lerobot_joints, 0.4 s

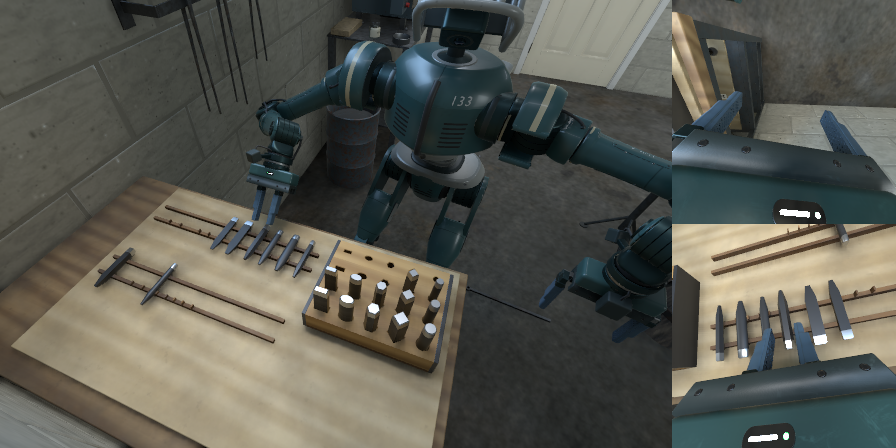R joints 25 56 -23 132 -139 78 38, 471 -245 74, 70 14 -70, 20 -98 0, 28. L joints 75 82 -62 109 92 -103 27, 379 420 114, 0 0 -100, 0 100 0, 110. Torso joints 286. Base. Camera 852 190 664, -58 -35 -74, -53 85 1
{"right_j1.pos": 24.8, "right_j2.pos": 55.9, "right_j3.pos": -23.2, "right_j4.pos": 132.3, "right_j5.pos": -138.6, "right_j6.pos": 78.4, "right_j7.pos": 37.6, "right_grip.pos": 26, "left_j1.pos": 74.9, "left_j2.pos": 82.5, "left_j3.pos": -62.1, "left_j4.pos": 109.4, "left_j5.pos": 92.5, "left_j6.pos": -102.8, "left_j7.pos": 26.8, "left_grip.pos": 100, "t1.pos": 285.7, "forward.pos": 0.0, "left.pos": 0.0, "turn_left.pos": 0.0}

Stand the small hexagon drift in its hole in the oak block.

{"right_j1.pos": 21.2, "right_j2.pos": 55.0, "right_j3.pos": -24.8, "right_j4.pos": 130.0, "right_j5.pos": -142.7, "right_j6.pos": 73.9, "right_j7.pos": 36.9, "right_grip.pos": 26, "left_j1.pos": 74.9, "left_j2.pos": 82.5, "left_j3.pos": -62.1, "left_j4.pos": 109.4, "left_j5.pos": 92.5, "left_j6.pos": -102.8, "left_j7.pos": 26.8, "left_grip.pos": 100, "t1.pos": 285.7, "forward.pos": 0.0, "left.pos": -0.3, "turn_left.pos": 0.0}
